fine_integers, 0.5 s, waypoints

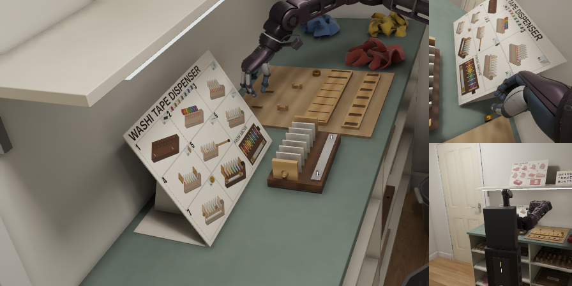R 623 -60 141, 0 -1 -100, 82 58 0, 14, tips 13 26 105, 20 53 105, 5 53 105, -8 33 55, -18 33 49. Base. Camera 306 1163 785, 30 -79 -53, -95 -27 -14
62292,-5998,14072,14406,27859,-56,1424,1251,2588,10461,1987,5279,10541,490,5264,10545,-820,3345,5483,-1847,3315,4866,0,0,0

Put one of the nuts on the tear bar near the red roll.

63542,-11261,8337,21624,22803,61,3327,1251,1611,10460,1986,6254,10539,490,6236,10542,-820,3350,5515,-1745,3315,5051,-11,-8,0
